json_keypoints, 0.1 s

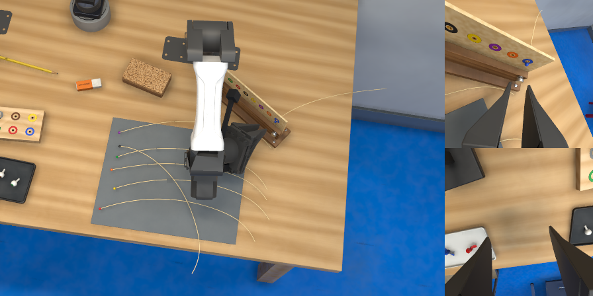R 397 -296 120, -1 2 -100, -5 100 2, 75. L 283 466 87, -45 66 -60, 54 74 41, 20. Camera 810 342 1369, -34 3 -94, -13 99 8
{"right": {"points": [398.4, -298.6, 240.1, 399.0, -343.6, 119.1, 394.7, -248.7, 121.1]}, "left": {"points": [336.5, 386.5, 159.2, 293.3, 480.7, 95.4, 271.7, 450.9, 78.9]}}

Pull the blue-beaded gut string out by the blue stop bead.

{"left": {"points": [335.9, 388.2, 158.3, 292.5, 482.4, 94.7, 270.8, 452.7, 78.3]}}
